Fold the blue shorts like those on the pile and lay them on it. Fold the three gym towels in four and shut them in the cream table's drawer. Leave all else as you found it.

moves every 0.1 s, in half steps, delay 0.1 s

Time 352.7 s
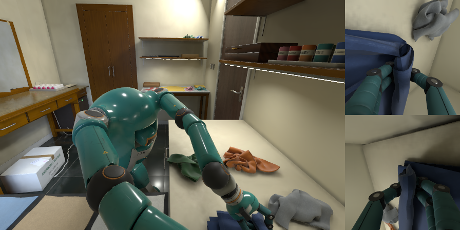C521 R569618278566574510426567499003t500499645i512521645m488517649e468565313 L568619326566573484574433501004t500513647i512492648m488492647e515564408

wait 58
R503502501t500522485i500488496m500473487 L503500501t500486493i500510495m500508496
R505500501501500497500t500500496i500499500m500491495 L504498500499500498500t500502498i500494499m500493499
R507498500t500474501i500512502m500513498 L506496499t500520499i500478500m500477500
R505498501t500468501i500517502m500522498 L504496500501500497500t500526499i500476500m500476500
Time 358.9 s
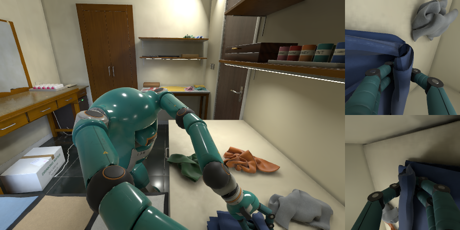C521 R569618278567574510426567499006t500496644i512521645m488516648e468565313 L569618326567573484574433501009t500515646i512489647m488488646e516564408

R504496500499500498500t500466501i500519502m500525499 L502496499t500524499i500472499m500475500
R502496499t500480499i500516500m500519498 L500498500t500512499i500477498m500481499
R502500499501500497500t500491499i500513500m500514498 L499500498499500498500i500480498m500483499
R502502499t500498500i500511500m500512499 L499502498i500483499m500486499
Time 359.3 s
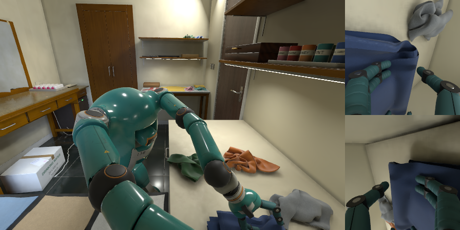C521 R571616278568573510427569498058t500461645i512537646m488536646e469565313 L570616326568572484573431502056t500540645i512466645m488466646e516564408

R501502497 L498504497502502499500t500499501i500485500m500488500
R501502497500500500500m500508501 L496504498
R501502497t500501500m500506501 L496504498500500500500i500489501
R502500499i500505501 L499502498500500500500
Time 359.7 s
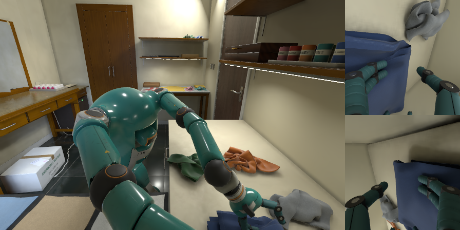C521 R571615278569572510428570499064t500460646i512541646m488541645e469565314 L571615326569571484572430501063t500539646i512459645m488460646e516563408

R502500499501500497500i500504501m500504501 Li500491501m500494501
R502500499i500502501m500502502 L498502497501500497500i500493501m500495501
R502498499i500501500m500501501 L499502498i500494501m500497501
R503498498499500498500i500499500m500499501 L499502498i500496502m500499501
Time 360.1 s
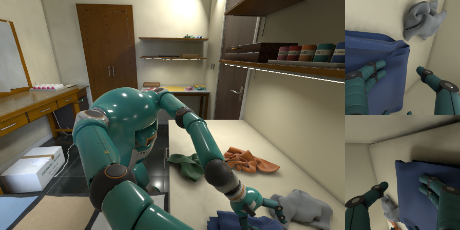C521 R572614278570571510429571499065t500461645i512543647m488543646e469565314 L572614326570570484571429501065t500539646i512457646m488457646e515563408

R504498500m500498500 L502500499i500497502m500499501
R504496500i500498500m500497500 L502500496499502498500i500499501m500501501
R504496500501500497500i500497500m500497500 L503498498i500500501m500502500
R504496500i500497500m500497500 L504498500501500497500i500501500
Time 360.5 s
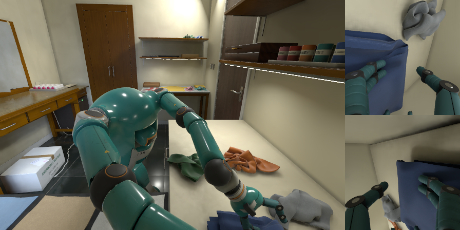C521 R573613278571570510430571499063t500461645i512542647m488541647e469565314 L572614326570569484570429501065t500539646i512456647m488458647e516563408

Ri500497500 Li500502500m500503500
Li500503499m500503499
Li500503499
Li500503499
Li500503500
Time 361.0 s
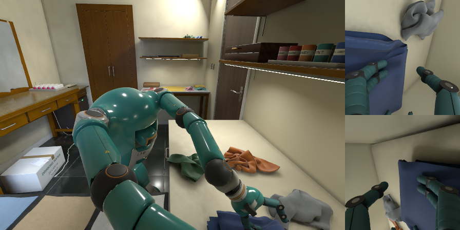C521 R573613278571569510430572499061t500461645i512539647m488539647e470565314 L572613326571569484569428501062t500539646i512459647m488461647e516563408

Li500502500
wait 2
R490482503499500503500 L489480504499500503500
R480462509500500504500 L480460509499500505500
R474450511500500504500 L477450513499500505500
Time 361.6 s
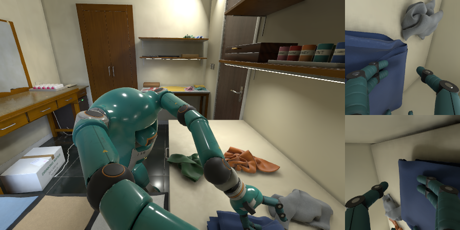C521 R572610278570570510430571499061t500461645i512538647m488539647e468564313 L571611327570569484570429501060t500539646i512462647m488462646e517561409

R475456512500500507500 L476454514500500507500e520440514
R476456511500500507500 L477454513501500506500e512446514
R476456514500500507500 L477456516501500509500
R469464527498502513500 L479466535501500513500
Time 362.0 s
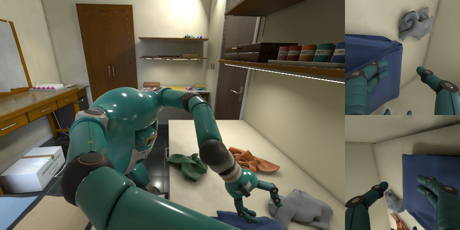C521 R566600281567573509426568499061t500461645i512538647m488539647e461555309 L565600330567572483573432501060t500539646i512462647m488462646e523547413

R465468543496504516500 L485470557501502518500
R463472552494504517500 L487476570501504522500
R463474552493504520500 L485478571501504522500
R463474552493504520500e481448507 L484476569501506522500e549454569
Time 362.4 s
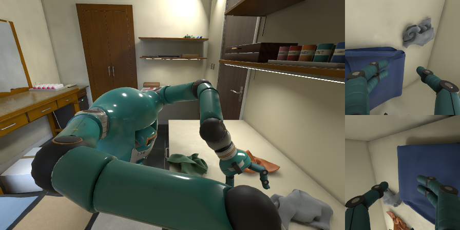C521 R558593290558581504419559498061t500461645i512538647m488539647e453545307 L562594342557581482582442499060t500539646i512462647m488462646e534535424

R463472552493504520500 L484478569501506522500
R463472552493504520500 L486478568501504522500
R463474552493504520500 L486478568503504521500
R463472552493504520500 L486476568503504521500
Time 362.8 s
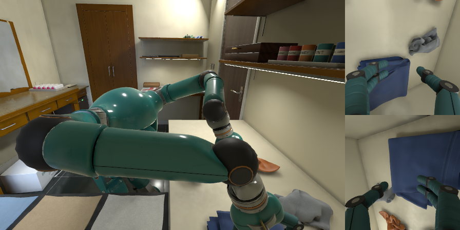C521 R551588300548588499412548498061t500461645i512538647m488539647e449535309 L558590355545587481589454495060t500539646i512462647m488462646e545527439

R463472552493506520500 L484476569501504522500
R463472552493506520500 L484478569501504522500
R465474548493504520500 L488480563502504520500
R479484528 L491488537501502513500
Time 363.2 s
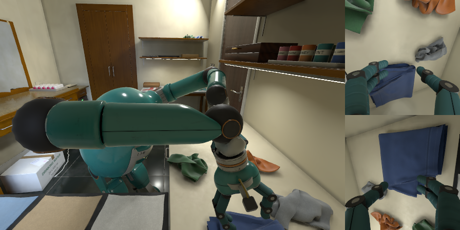C521 R541582312533594491406533500061t500461645i512538647m488539647e448528311 L554584372528594480595470491060t500539646i512462647m488462646e552524455

R494496510 L497496511
L499500498
Le496494498
hold
